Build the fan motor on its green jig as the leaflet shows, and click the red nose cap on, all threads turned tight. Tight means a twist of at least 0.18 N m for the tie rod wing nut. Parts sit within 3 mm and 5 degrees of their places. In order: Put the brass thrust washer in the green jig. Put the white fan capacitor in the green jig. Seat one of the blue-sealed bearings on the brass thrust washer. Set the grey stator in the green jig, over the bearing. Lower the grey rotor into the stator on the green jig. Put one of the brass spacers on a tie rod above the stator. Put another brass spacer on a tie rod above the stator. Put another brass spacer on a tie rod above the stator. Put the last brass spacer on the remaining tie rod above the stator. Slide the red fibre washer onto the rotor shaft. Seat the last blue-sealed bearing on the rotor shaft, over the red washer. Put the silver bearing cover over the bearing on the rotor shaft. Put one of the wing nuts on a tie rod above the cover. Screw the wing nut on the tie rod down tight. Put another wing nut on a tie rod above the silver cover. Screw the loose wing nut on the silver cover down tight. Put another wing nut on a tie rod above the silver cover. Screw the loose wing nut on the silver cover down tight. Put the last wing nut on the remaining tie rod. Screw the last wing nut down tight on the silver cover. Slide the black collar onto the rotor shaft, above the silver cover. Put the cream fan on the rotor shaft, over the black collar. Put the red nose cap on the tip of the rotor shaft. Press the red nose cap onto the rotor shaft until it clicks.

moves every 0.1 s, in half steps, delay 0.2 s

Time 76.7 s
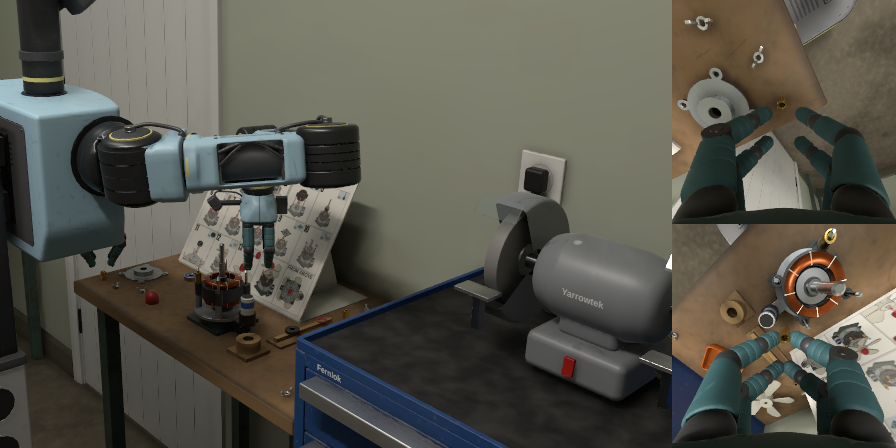C519 R468644612500600499491501600006t519489631i519512631m481506629r481493629e499575541 L380668668500600500402500478023t519519631i519480631m481480631r481520631e309584675

hold
hold
hold
hold
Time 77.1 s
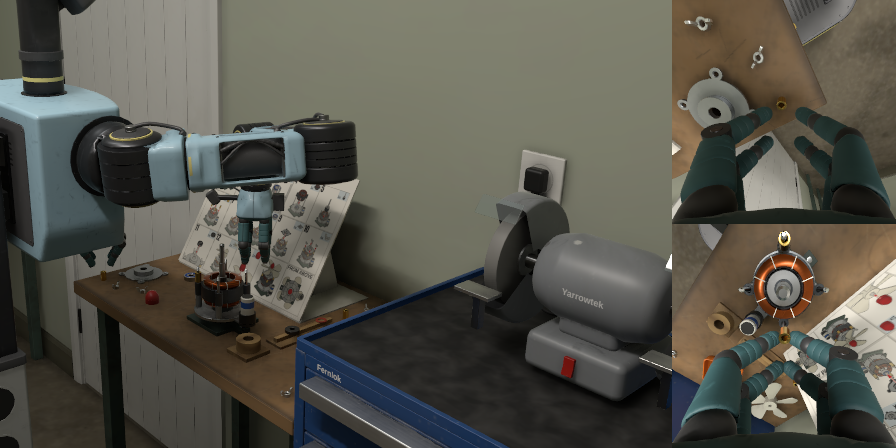C519 R467644616500600500503500600006t519489631i519512631m481506629r481493629e498576547 L380667668500600500402500478023t519519631i519480631m481480631r481520631e309584675

hold
R499500496 L501498496
R501500494
hold
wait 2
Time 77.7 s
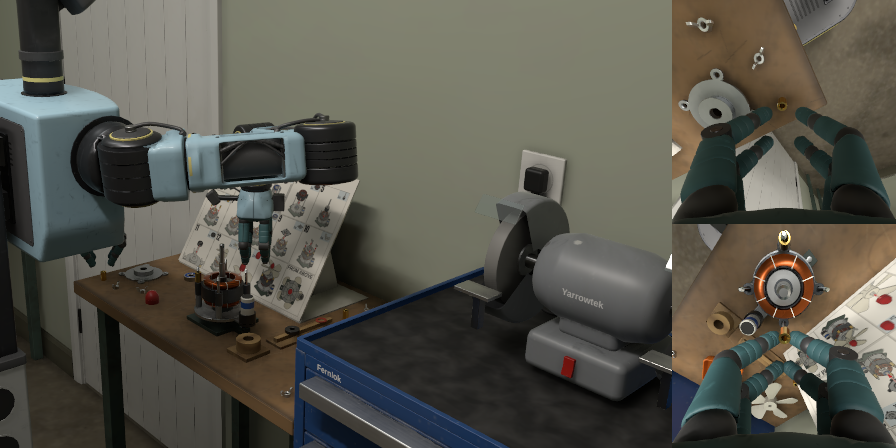C519 R467644616500600500503500600006t519489631i519512631m481506629r481493629e498576547 L380667668500600500402500478023t519519631i519480631m481480631r481520631e310584676

hold
R502508498
R502518498500500502500
R502528498
R502534498
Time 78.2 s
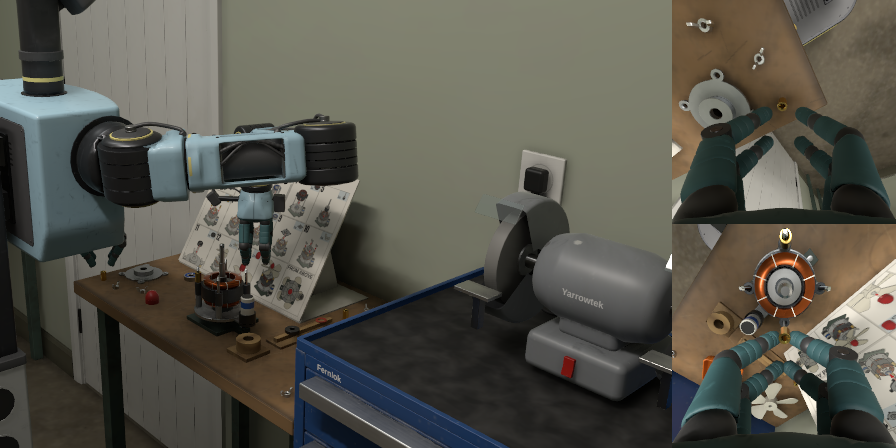C519 R467645616500600500503500600006t519489631i519512631m481506629r481493629e498576547 L380667668500600500402500478023t519519631i519480631m481480631r481520631e310584676

R502540498
R499542496
R499532496
hold
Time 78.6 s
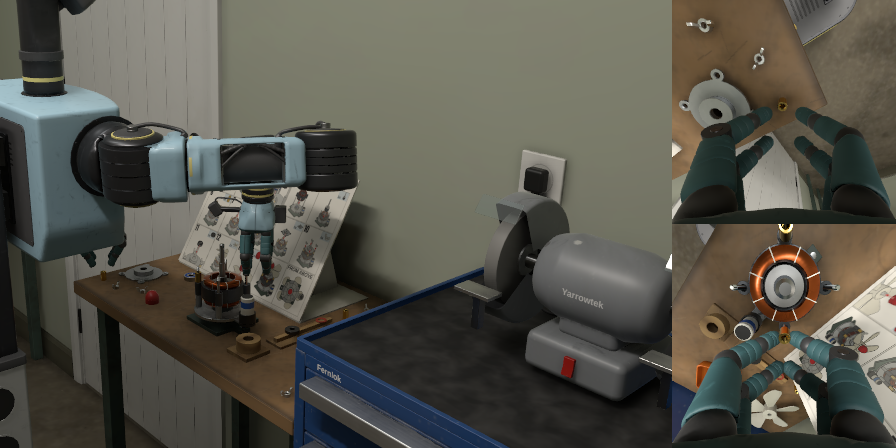C519 R468651616499600500503500600006t519489631i519512631m481506629r481493629e498579547 L380667668500600500402500478023t519519631i519480631m481480631r481520631e310584676

R500506498
hold
hold
Rt500504498i500492497m500496498r500503498 L502514498
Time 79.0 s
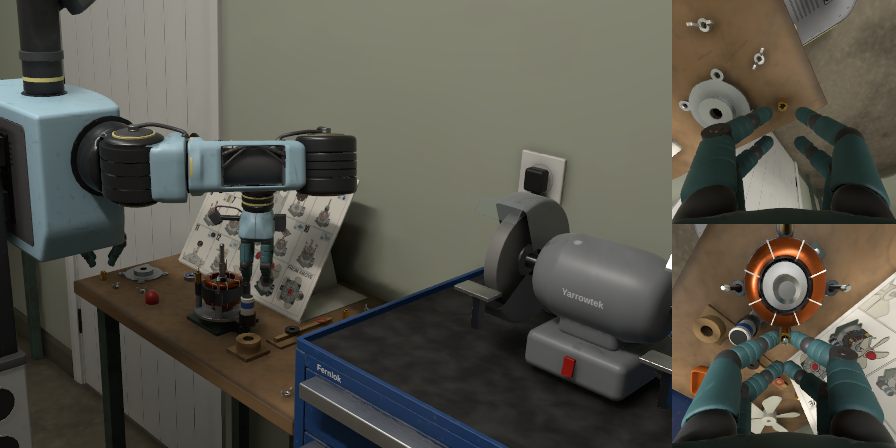C519 R468654616499600500503500600006t519489631i519512631m481506629r481493629e498581547 L380667668500600500402500478023t519519631i519480631m481480631r481520631e310584676

R500496498t500501499i500497499m500499499r500501499 L504530497500498500500
Rt500499500i500501500m500501500r500499500 L504538497
R500494498t500497500i500503500m500504500r500497500 L504534497
R499484496t500495500i500505500m500505500r500495500 L502522498
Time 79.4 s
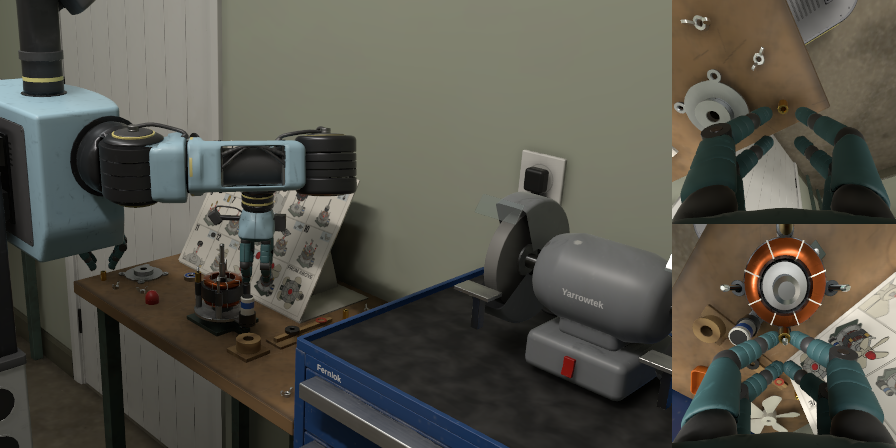C519 R467654616499600500503500600008t519488631i519512631m481506629r481493629e498581548 L381670668500600500403500477023t519519631i519480631m481480631r481520631e311584676

R499472496t500493500i500507500m500509501r500492501
R499466496t500495500i500504500m500509501r500492501
R498466498m500507501r500494501
Rm500504501r500496501
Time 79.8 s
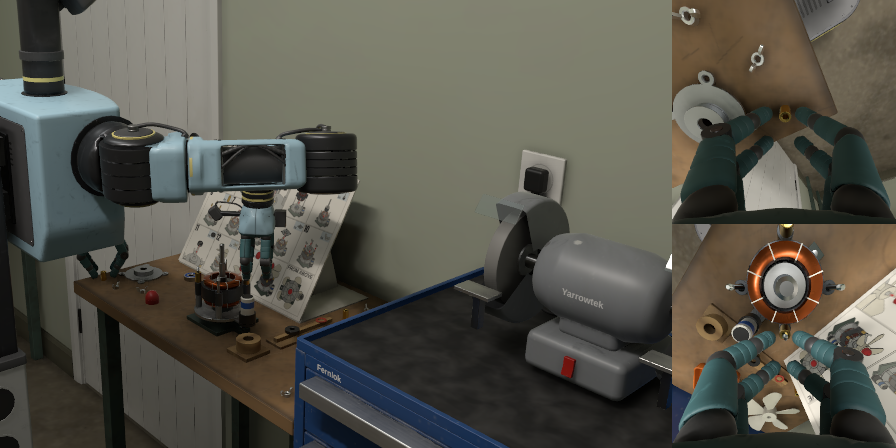C519 R468651616500600500503500600019t519483631i519518631m481512630r481487630e498580547 L381674668500600500403500477023t519519631i519480631m481480631r481520631e313585678

R500488498m500502501
hold
hold
R500498498
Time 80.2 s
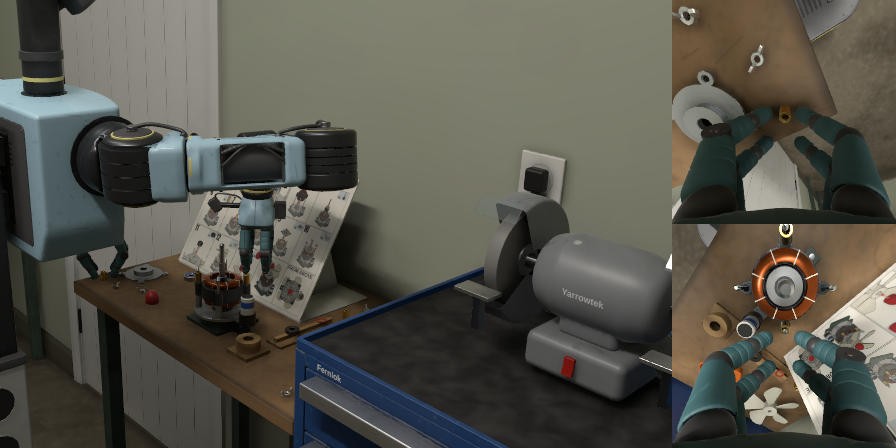C519 R467648616500600500503500600021t519481631i519519631m481518631r481482631e498578547 L381674668500600500403500477023t519519631i519480631m481480631r481520631e313585678

hold
R513498490t500501499i500497499m500497499r500502499 Lt500495500i500505500m500504500r500496500
R535500479502500498500t500505499i500492498m500492498r500508498e505490467
R568500466504498497500t500501500i500498500m500497500r500502500 Lt500495500i500505500m500504500e503494506
R599500458505498495500t500503499i500494498m500494498r500505498 Lt500495500i500505500m500504500r500496500
R619500459507496495500t500498501i500504501m500504501r500496501 Lt500495500i500505500m500504500r500496500
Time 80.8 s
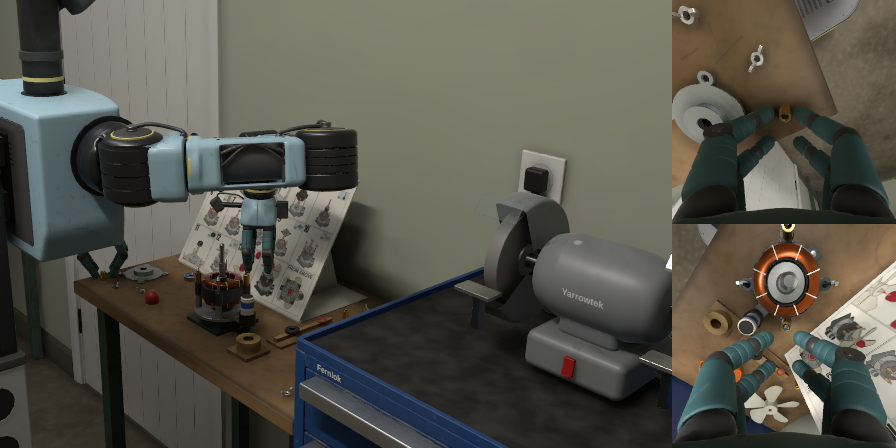C519 R469647615500600500503500600018t519482630i519516630m481516630r481484630e498578545 L381674668500600500403500477017t519516631i519483631m481482631r481518631e313585678

R633500469509494493500 Li500505500m500504500
R637500485511492492500r500495502 Lt500499500i500501500m500504500r500496500
R639502500513492490500m500503501 L498500498m500504500r500496500
R634512517515492490500 Lt500496499i500506498m500503499r500497499
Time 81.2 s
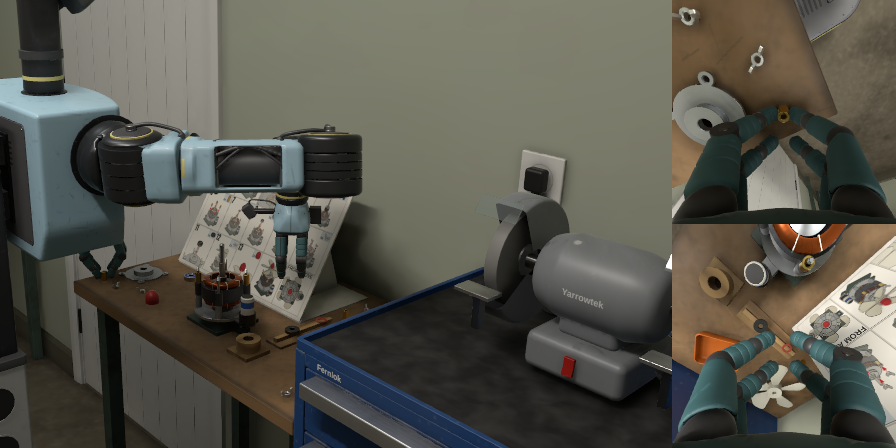C519 R487648609502600505501495600016t519483630i519515630m481515630r481485630e499577533 L381674668500600500403500477008t519512631i519487632m481487631r481514631e313585678

R622530533517490490500 Lt500492497i500512496m500507497r500493497
R592554548515492492500 L502486498i500512496
R551580561513494492500e500534559 L507464495500502500500t500492497i500512495m500507497r500494497
R519590560509496493500e497534565 L524436486m500504498e505492503
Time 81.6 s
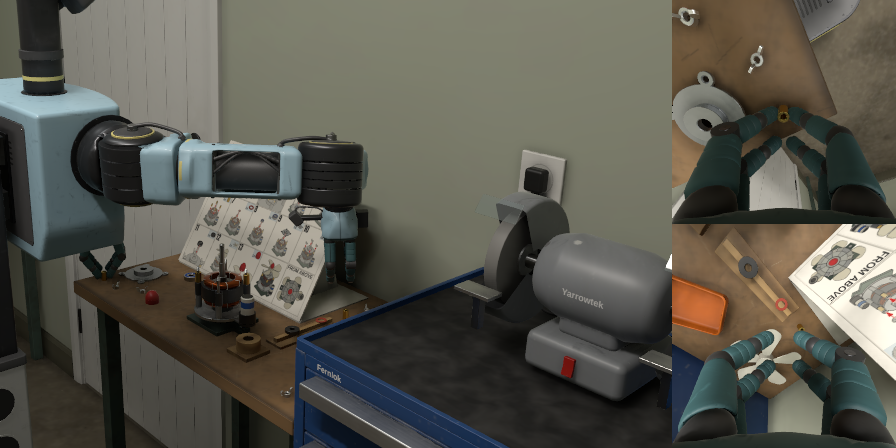C519 R509649611505599512496488599019t519482631i519518631m481517631r481482631e499580530 L381674668500600500403500477007t519511631i519488632m481491630r481509630e313585678

R501584546 L547416475500506500500e531486520
R494562527 L568404464500508500500r500497499e562480536
R493538511 L581402456500510500500e585476545
R496518503 L590404451500510500500e601472546
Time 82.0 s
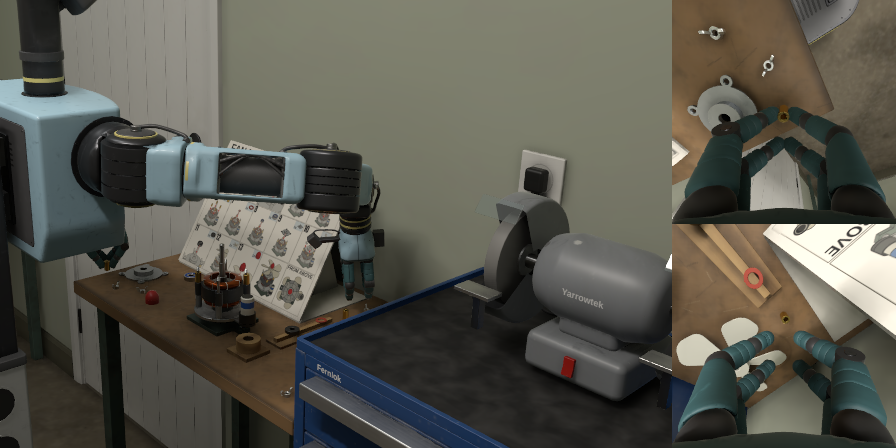C519 R516662621508598517492483598019t519482631i519518631m481518631r481482631e499585539 L384666666500600500402500478006t519510631i519488631m481494629r481507628e314584678

L600414448500510500500e622462545
L607430442500512500500
L617450439500512500500
L622470436500514500500
